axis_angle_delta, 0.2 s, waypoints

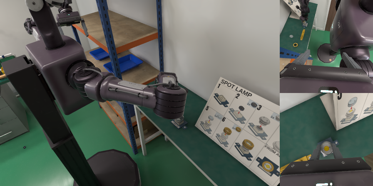R 457 -321 869, 36 -17 -92, -43 -90 0, 38. L 199 178 1283, -13 -59 -80, -99 5 12, 110. Base. Camera -88 -788 1621, 43 65 -63, 78 -62 -11

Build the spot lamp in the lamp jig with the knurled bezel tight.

right position: 0.0 0.0 0.1; gripper: 5.0
left position: 0.0 0.0 0.0; rotation: -0.98 0.22 0.00 0.1
base: 0.0 0.0 0.0
